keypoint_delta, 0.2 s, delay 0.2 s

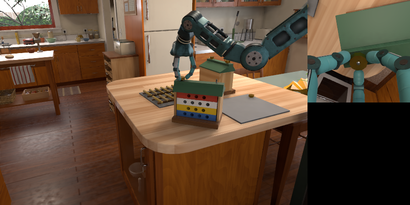R 117 256 960, 1 100 0, 44 0 -90, 30, tips 0 -24 152, 20 12 151, -20 11 152. Base. Camera 1377, -1 37 93, 100 3 0

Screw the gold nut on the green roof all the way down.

R500501501481500492519500510t500499501i502501501m498501501 B500500500
